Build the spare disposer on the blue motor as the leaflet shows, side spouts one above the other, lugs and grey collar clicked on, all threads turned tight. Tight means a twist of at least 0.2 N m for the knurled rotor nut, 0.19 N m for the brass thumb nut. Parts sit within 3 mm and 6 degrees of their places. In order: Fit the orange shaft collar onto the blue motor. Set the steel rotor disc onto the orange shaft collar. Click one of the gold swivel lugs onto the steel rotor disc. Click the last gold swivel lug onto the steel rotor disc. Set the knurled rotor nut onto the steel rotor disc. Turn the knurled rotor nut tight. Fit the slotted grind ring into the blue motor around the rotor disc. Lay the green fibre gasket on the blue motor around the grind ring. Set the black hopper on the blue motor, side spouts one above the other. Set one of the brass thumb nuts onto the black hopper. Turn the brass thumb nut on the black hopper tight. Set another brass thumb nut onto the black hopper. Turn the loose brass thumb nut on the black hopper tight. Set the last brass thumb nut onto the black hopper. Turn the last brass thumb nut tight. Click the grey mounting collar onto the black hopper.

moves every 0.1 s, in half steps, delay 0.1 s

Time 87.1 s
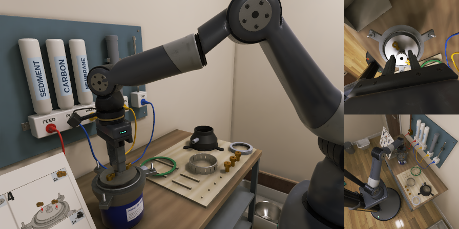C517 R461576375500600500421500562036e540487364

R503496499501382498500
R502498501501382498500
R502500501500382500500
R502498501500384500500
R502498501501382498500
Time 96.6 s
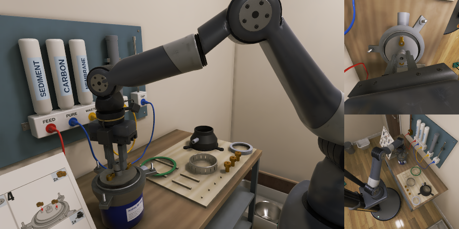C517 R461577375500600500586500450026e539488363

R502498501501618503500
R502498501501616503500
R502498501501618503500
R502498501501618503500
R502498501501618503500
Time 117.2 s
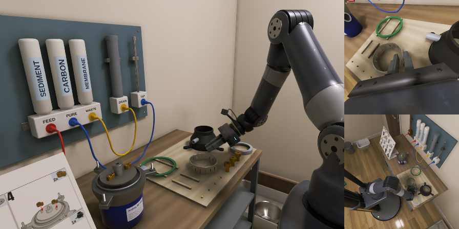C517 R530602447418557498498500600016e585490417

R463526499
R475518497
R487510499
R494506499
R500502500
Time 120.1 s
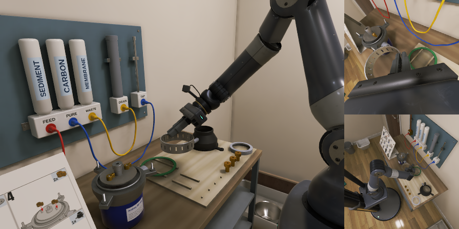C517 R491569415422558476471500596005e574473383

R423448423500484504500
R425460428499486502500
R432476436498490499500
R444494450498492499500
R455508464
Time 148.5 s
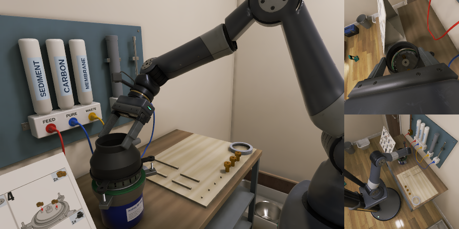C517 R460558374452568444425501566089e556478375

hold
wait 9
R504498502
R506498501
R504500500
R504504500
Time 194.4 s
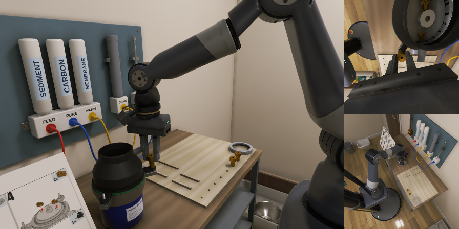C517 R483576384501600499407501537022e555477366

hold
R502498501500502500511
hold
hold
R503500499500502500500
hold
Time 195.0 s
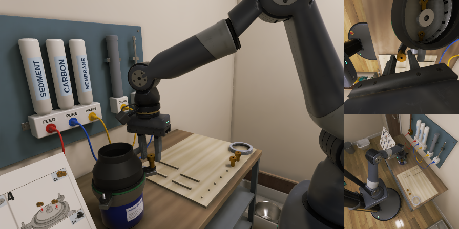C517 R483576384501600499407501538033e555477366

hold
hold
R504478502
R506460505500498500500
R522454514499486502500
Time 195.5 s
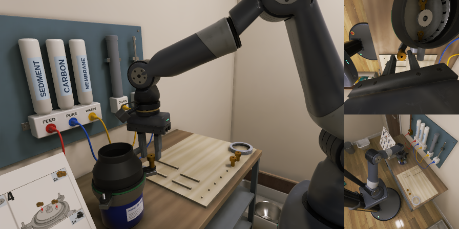C517 R484572385501600499407501538033e557476366

R541462530499474502500
R567488546496462498500
R586514557496452494500
R589530560497444492500
R585534559498438495500
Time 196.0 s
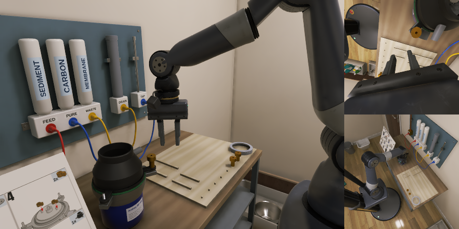C517 R502571397503600497400503500033e567471369

R580534556496434498500
R577532553497432501500
R573530551498430504500
R573530551498430504500
R573530553499432502500
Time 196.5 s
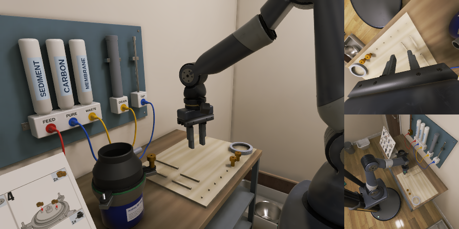C517 R522580411503600497420501440033e574470374

R576534555501432503500
R581536559501436503500
R584536561502440501500
R579536558502448501500
R572536550502456501500
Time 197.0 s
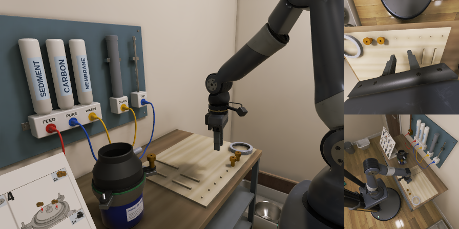C517 R544590427501600499466499406033e579471381

R557536539501466503500
R541534530501476503500
R525530518
R512526508
R505518502
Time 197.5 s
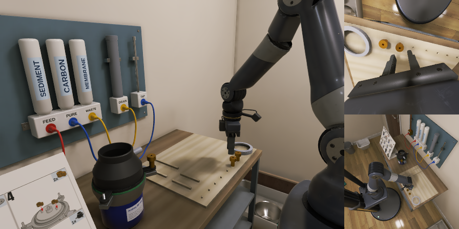C517 R554599434500600500483500401033e580473390

R502510501
R500504500
hold
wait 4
R499500497
hold
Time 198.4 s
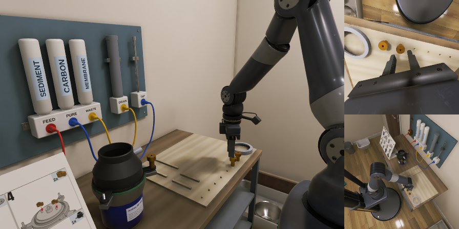C517 R554601434500600500483500401033e579474391

hold
hold
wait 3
R511512501500498500500
R518524499
R516526499
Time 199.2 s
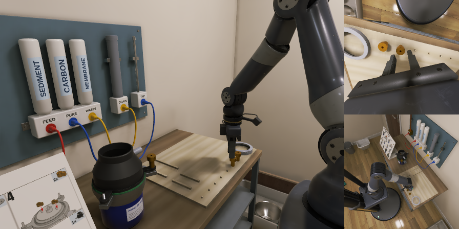C517 R556604434500600500484500401033e579475392

R509518500
R504512500
R501508498
hold
R500500500
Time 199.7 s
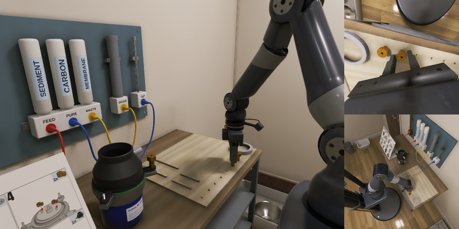C517 R557607434500600500484500401033e578476395

hold
hold
R501500498500500500467
hold
hold
hold
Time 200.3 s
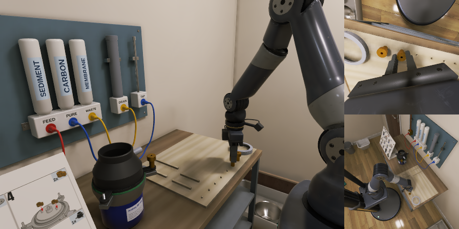C517 R557607434500600500484500401023e578476395

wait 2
R502480501
R500456500504498500500
R488434501523486493500
R476424500542474486500
R454426494550464483500
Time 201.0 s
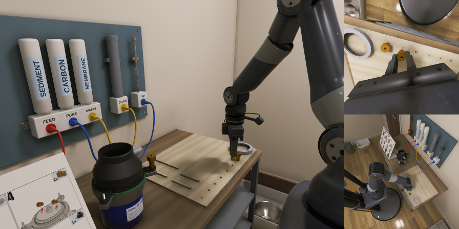C517 R555596434504599512492512401023e581470381

R439438490550456483500
R428450485546450481500
R422456482543446482500
R420460479540444481500
R414460476536442479500
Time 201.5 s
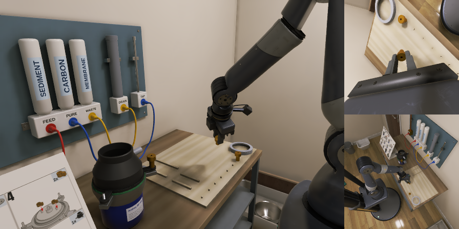C517 R537582430504583555539550422023e579468367

R411462473531442477500
R410462470527442475500
R408460466526440472500
R410460465523442469500
R409462463520442465500
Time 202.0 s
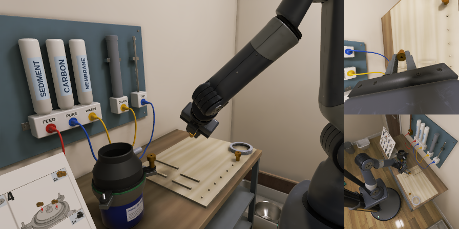C517 R512571422485567573583549472023e573469362

R412464462517444462500
R412466462512446459500
R414468463508448458500
R416470462504450458500
R421474462499454458500
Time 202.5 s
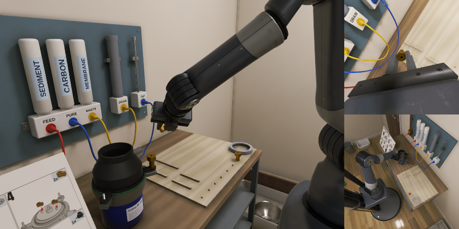C517 R487562412473567569596514524023e567470360

R426480464494458460500
R433486465487460461500
R437490465480460462500
R440494464473462463500
R440500464466464464500
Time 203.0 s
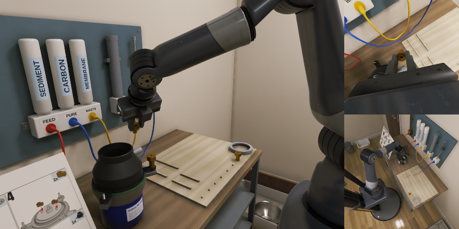C517 R467558401477584550579487559023e556476361

R442504464462464467500
R444510463461464471500
R447518462461466475500
R453526468463472479500
R460528473472478480500
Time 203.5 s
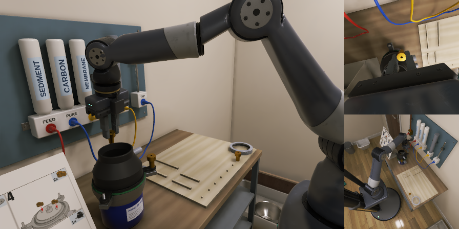C517 R451561391493599511552494585023e535493368

R474526484485488489500
R486524492495496498500
R495516498
R498508499
R502504501
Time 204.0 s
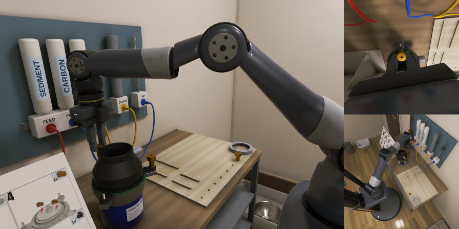C517 R445568388500600500545500589023e528502370

hold
hold
hold
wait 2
R506496501
hold
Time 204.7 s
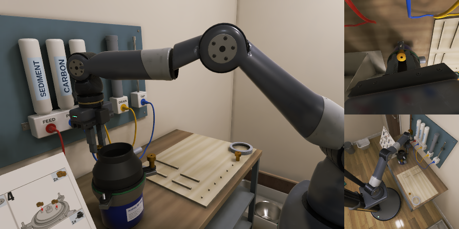C517 R445569388500600500545500589023e528501370

hold
R502496501
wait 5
R502498501
R498498504
R496500505
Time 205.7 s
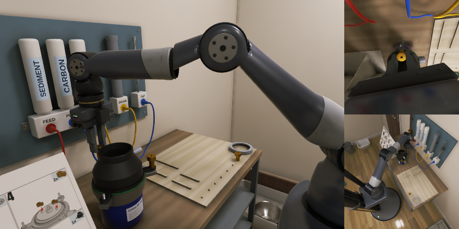C517 R445568388500600500545500589023e528502370

R493500506
R493500506
R496502505498502499500
R498504504
R499506502500500500500
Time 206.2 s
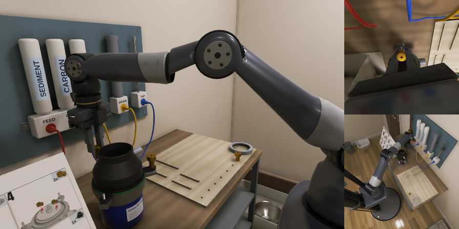C517 R443570389500600500546500589023e525506371

R502508501
R503508499
R503508499
R503508499
R504508502
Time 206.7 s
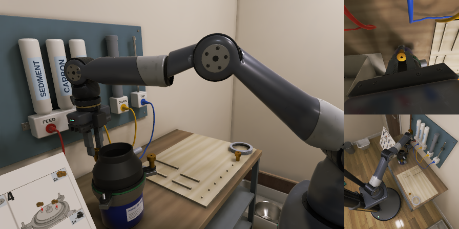C517 R442572389500600500546500589023e525506371

R504508502
R504508500
R503508499
R503506499
R503498499500500500500
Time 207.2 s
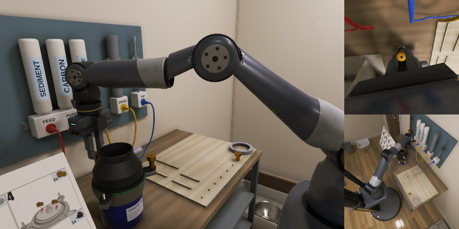C517 R442574389500600500547500588022e525507371

hold
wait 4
R504498500500548500500
R504500500500596500500
R504500500499614502500
R504500500499618502500
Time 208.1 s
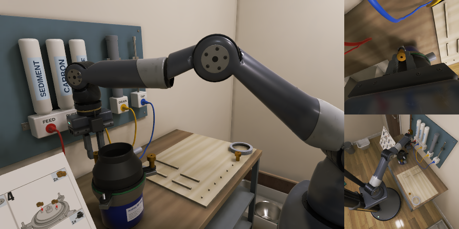C517 R442574389500600500587500549022e525506371

R504500500500618500500
R504500500500616500500
R504500500499616502500
R505500498499618502500
R505500498497618501500
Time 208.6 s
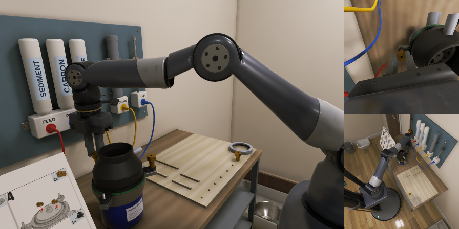C517 R442574389500600500583501444022e525506371

R505500498497618501500
R507500499500618500500
R505500498500616500500
R505500498500616500500
R505500498500618500500
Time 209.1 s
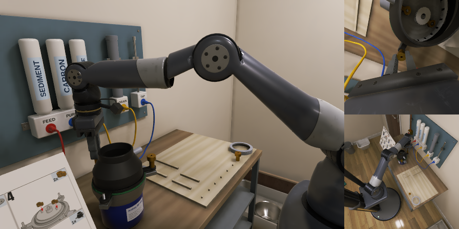C517 R442574390500600500486500401022e525506371

R505500498499618502500
R505500498499616502500
R505500498499616502500
R505500498498618499500
R503500497497618501500
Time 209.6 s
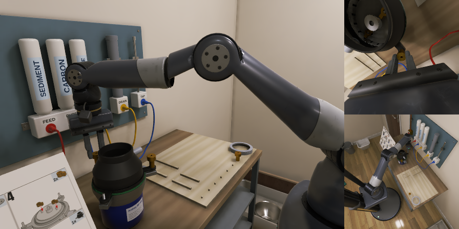C517 R442575390500600501405500468022e525506371

R503500497497618501500
R503500497497616501500
R503500497499618502500
R503500497499616502500
R503500497499618502500
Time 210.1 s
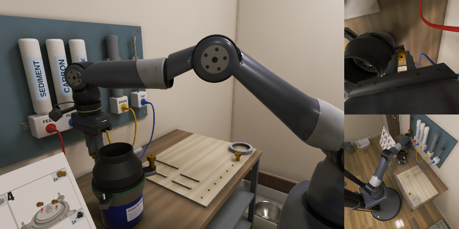C517 R442575390500600500429500571022e524507371

R503500497499618502500
R503500499499610502500
R503500499499568502500
R503500499499522502500
hold
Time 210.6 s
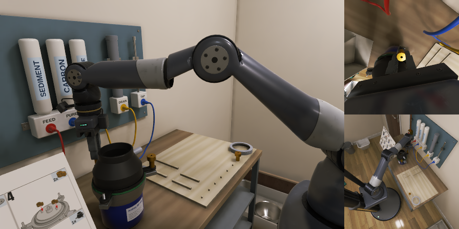C517 R442575390500600500496500600022e524507371

hold
R502498501500500500500
hold
hold
hold
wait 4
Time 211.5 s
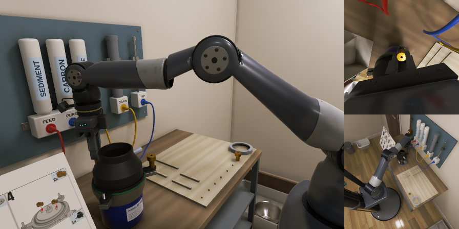C517 R442575390501600500497500600022e524507371

R503500499500450500512
R503500499500400500500
R503500499500386500500
R503498499500384500500
R504496500500382500500
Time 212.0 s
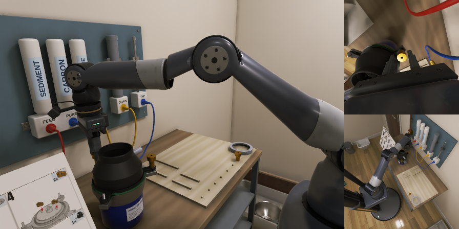C517 R442575389501600500426500567034e524507371

R504498502500382500500
R504498502500382500500
R502498501500382500500
R502498501500384500500
R504498500500384500500
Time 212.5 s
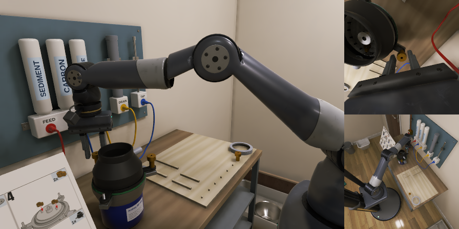C517 R442575389500600500407500463034e525506371

R504498500500382500500
R504496502500382500500
R504498502501384498500
R503498499501384498500
R503498499500384500500
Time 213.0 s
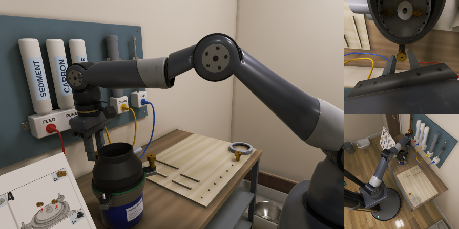C517 R442575389500600500492500400034e525506371

R504498500500382500500
R504498502500382500500
R502498501500384500500
R502498501500384500500
R504498500501384498500
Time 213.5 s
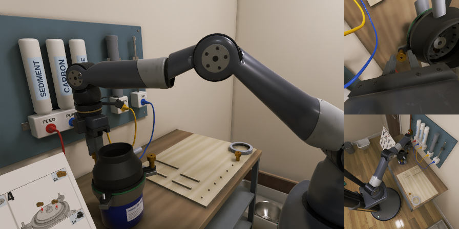C517 R442575389500600499585500448034e525506371

R504498500501382498500
R503498499500384500500
R502496501500384500500
R502496501500382500500
R504498500500382500500
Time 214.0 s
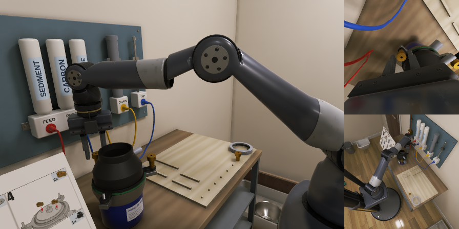C517 R442575389500600500584500554034e524507371

R504498500500392500500
R502496501500432500500
R502498501500474500500
hold
hold
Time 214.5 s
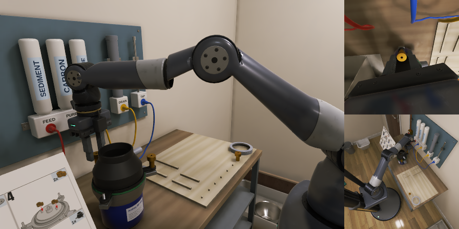C517 R442575389501600500545500589034e524507371

R504496500499550502466
R504498500499600502500
R504498502499616502500
R502500501500616500500
R504500502500618500500
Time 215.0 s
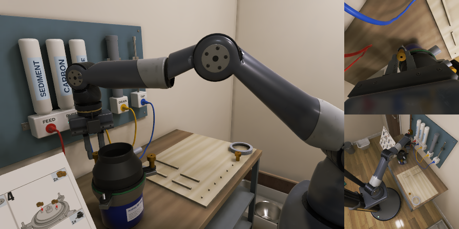C517 R442575389500600500596500528023e525506371

R504500502499618502500
R504500502500618500500
R504500502500618500500
R504500500500618500500
R506500501500618500500
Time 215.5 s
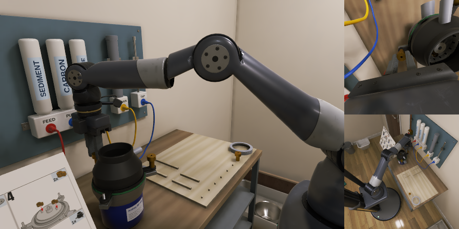C517 R442575389499600500568500427023e525506371

R506500501500618500500
R504500500500612500500
R504500500500584500500
R505500498499554502500
R505500498499542502500
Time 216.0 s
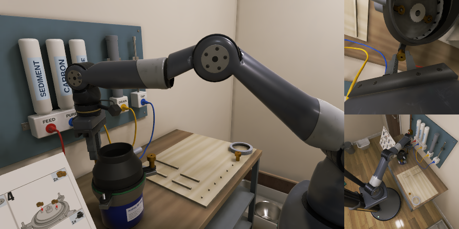C517 R442575390499600500491500400022e525506371

R505500498498538499500
R505500498498538499500
R505500498498544499500
R505500498498570499500
R505500498498600499500
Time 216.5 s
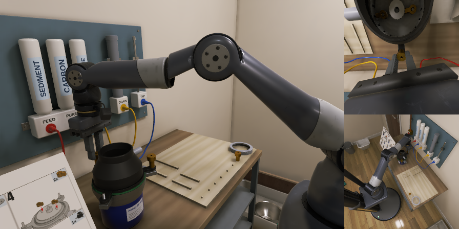C517 R442575390499600501443500418022e525506371

R505500498497614501500
R505500498497618501500
R505500498499616502500
R505500498499612502500
R505500498499584502500
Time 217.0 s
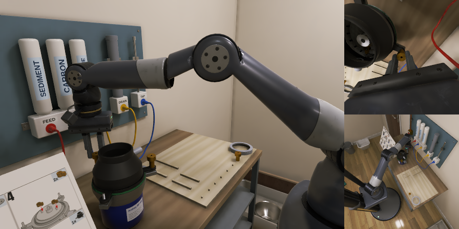C517 R442575390500600501401500512022e525506371

R503500497499554502500
R503500497499542502500
R503500497499540502500
R503500497499538502500
R503500497499542502500
